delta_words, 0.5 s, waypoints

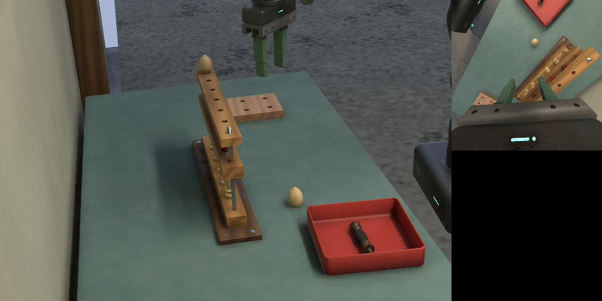R 55 476 1312, -1 100 0, -61 0 -79, 49. Base. Camera 736, -3 44 90, 100 6 0

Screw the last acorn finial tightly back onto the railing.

R right 28 down 59 near 48 ccw 59 B500500500
